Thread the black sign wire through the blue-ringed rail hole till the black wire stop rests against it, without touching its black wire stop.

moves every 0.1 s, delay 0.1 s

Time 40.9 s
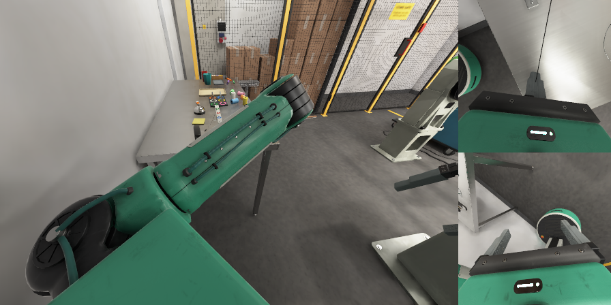C538 R605574296465589529569545443110e653562200 L533617425470595513539500592000e531531333

L531499486498500495500e508509494
L532499485498500496500e506507495
L531499486498500496500
L532500485499500496500
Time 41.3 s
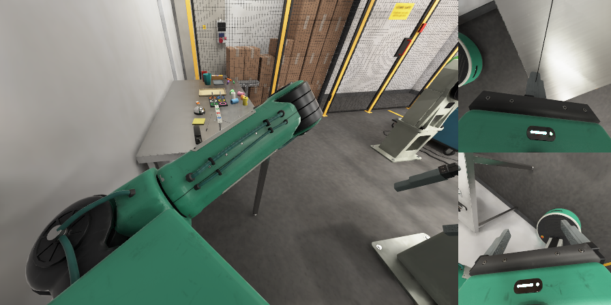C538 R605575296465589529569545443110e653562200 L546617420476597510539500592000e535533329

L531500485499500497500
L530501486499500498500
L530504487
L528509487500500500500
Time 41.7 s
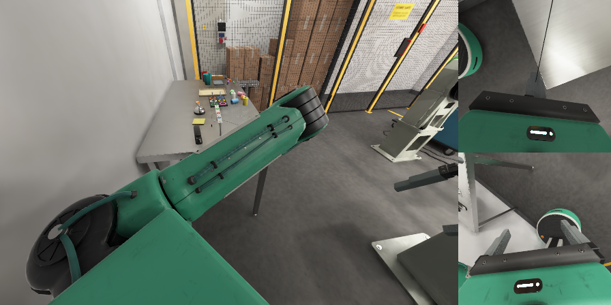C538 R605575296465589529569545443110e653562200 L560617414480598508538500592000e537535327

L526514488502500501500
L524518488502500503500
L524519489503500504500
L523520489504500504500
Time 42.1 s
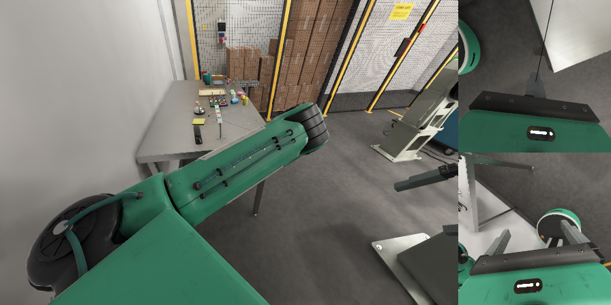C538 R605575296465589529569545443110e653562200 L571624409476597510538500592000e540543325

L523519489504500503500
L523516490506500500500
L522513491507500498500
L517508492506500498500
